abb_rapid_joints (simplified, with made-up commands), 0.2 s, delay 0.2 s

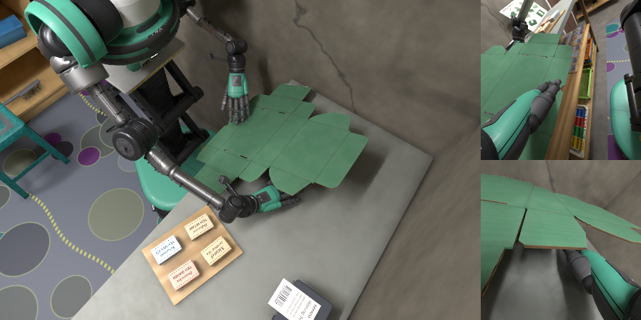R joints 47 9 -24 37 80 -57 -83, 614 -79 772, 13 28 -95, 40 86 31, 28, tips 55 104 74, 26 141 101, 4 153 102, -18 145 97, -40 121 88. L joints -33 17 0 132 38 -67 -44, 260 166 772, -2 3 -100, -63 78 3, 30, tips 55 -104 74, 27 -144 97, 5 -153 103, -18 -145 96, -40 -121 87. Torso joints 298. Base. Camera 751 -451 1755, -28 38 -88, 80 60 1
T_ROB_R: MoveAbsJ [47.0,9.3,-24.0,37.4,80.0,-56.8,-82.7], v10, fine, tool0;
T_ROB_R: g_MoveTo 28.2;
T_ROB_R: Set_thumb [55.4,103.8,74.2];
T_ROB_R: Set_index [26.2,140.6,100.6];
T_ROB_R: Set_middle [4.3,153.4,101.9];
T_ROB_R: Set_ring [-17.6,145.1,97.4];
T_ROB_R: Set_little [-39.9,121.1,87.7];
T_ROB_L: MoveAbsJ [-33.1,17.4,0.4,131.9,37.7,-66.7,-44.1], v10, fine, tool0;
T_ROB_L: g_MoveTo 29.6;
T_ROB_L: Set_thumb [55.4,-103.7,74.4];
T_ROB_L: Set_index [26.9,-143.7,96.7];
T_ROB_L: Set_middle [4.9,-152.9,102.6];
T_ROB_L: Set_ring [-17.5,-145.4,95.8];
T_ROB_L: Set_little [-39.8,-121.4,87.2];
Set_torso [298.4];
Set_base [0.0,0.0,0.0];

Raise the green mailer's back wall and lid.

T_ROB_R: MoveAbsJ [46.9,9.4,-24.0,37.6,80.0,-56.8,-82.5], v10, fine, tool0;
T_ROB_R: Set_thumb [55.7,103.6,74.9];
T_ROB_R: Set_index [26.9,143.1,97.3];
T_ROB_R: Set_middle [4.8,153.6,101.7];
T_ROB_R: Set_ring [-17.8,144.6,96.9];
T_ROB_R: Set_little [-40.1,123.5,84.7];
T_ROB_L: MoveAbsJ [-32.8,17.3,1.0,135.0,37.1,-70.2,-42.1], v100, fine, tool0;
T_ROB_L: g_MoveTo 29.3;
T_ROB_L: Set_thumb [55.3,-103.6,74.6];
T_ROB_L: Set_index [27.2,-143.2,97.1];
T_ROB_L: Set_middle [4.6,-151.4,104.5];
T_ROB_L: Set_ring [-17.5,-143.2,99.0];
T_ROB_L: Set_little [-40.6,-124.1,83.5];
Set_base [0.1,0.1,0.0];
